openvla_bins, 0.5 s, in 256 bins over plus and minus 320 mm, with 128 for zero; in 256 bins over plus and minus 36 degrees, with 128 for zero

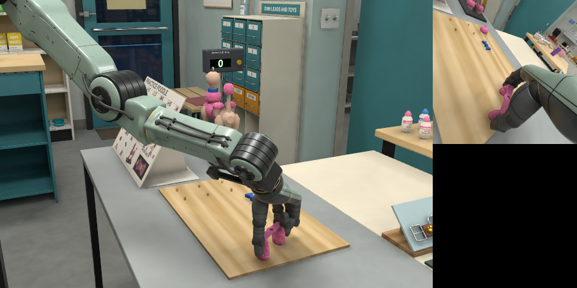R 121 206 974, 0 95 31, 56 -26 79, 87, tips 20 2 149, 30 109 150, 8 108 150, -13 49 76. Camera 1327, 0 -95 -32

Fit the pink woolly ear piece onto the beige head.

128 112 128 128 131 129 160 128 128 128 128 127 128 128 128 128 128 128 126
